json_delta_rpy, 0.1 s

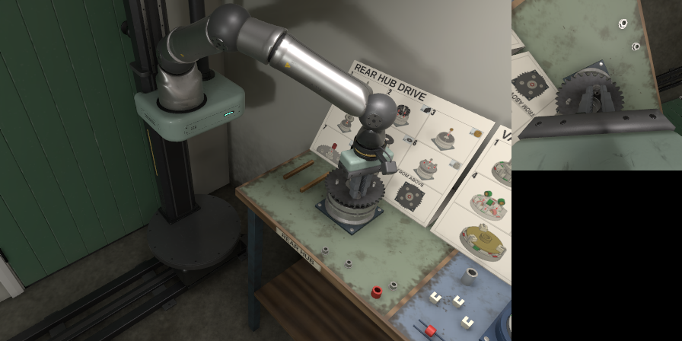R 692 108 911, 1 0 -100, -34 -94 0, 13. Base. Camera 1063 -514 1559, -59 48 -65, 62 78 1

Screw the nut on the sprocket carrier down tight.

{"arm": {"position": {"x": 0.0, "y": 0.1, "z": 0.0}, "rotation": {"roll": -0.3, "pitch": 0.2, "yaw": -12.8}, "grip": 0.06}}
